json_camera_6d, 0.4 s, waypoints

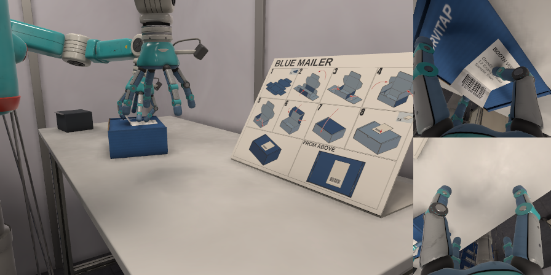R -94 -64 667, 2 97 22, -84 14 -53, 126, tips 0 -72 123, 73 0 123, 0 73 123, -73 0 123. L -218 -61 1003, -18 97 15, 94 13 32, 54, tips 0 32 121, 94 0 110, 0 -35 123, -93 0 112. Base. Camera 244, -2 -98 -21
{"right": {"position": [-0.094, -0.064, 0.667], "rotation": [0.548, 0.173, -0.818, -0.836, 0.139, -0.531], "gripper": 0.126, "thumb": [0.000, -0.072, 0.123], "index": [0.073, 0.000, 0.123], "middle": [0.000, 0.073, 0.123], "ring": [-0.073, 0.000, 0.123]}, "left": {"position": [-0.218, -0.061, 1.003], "rotation": [-0.291, -0.197, 0.936, 0.939, 0.127, 0.318], "gripper": 0.054, "thumb": [0.000, 0.032, 0.121], "index": [0.094, 0.000, 0.110], "middle": [0.000, -0.035, 0.123], "ring": [-0.093, 0.000, 0.112]}, "base": [0.000, 0.000, 0.000]}

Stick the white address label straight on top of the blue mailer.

{"right": {"position": [-0.093, -0.064, 0.668], "rotation": [0.548, 0.173, -0.818, -0.836, 0.139, -0.531], "gripper": 0.126, "thumb": [0.000, -0.072, 0.123], "index": [0.072, 0.000, 0.123], "middle": [0.000, 0.072, 0.123], "ring": [-0.073, 0.000, 0.123]}, "left": {"position": [-0.229, -0.061, 1.000], "rotation": [-0.290, -0.194, 0.937, 0.943, 0.107, 0.314], "gripper": 0.096, "thumb": [0.000, 0.063, 0.122], "index": [0.096, 0.000, 0.108], "middle": [0.000, -0.053, 0.123], "ring": [-0.096, 0.000, 0.109]}, "base": [0.000, 0.000, 0.000]}
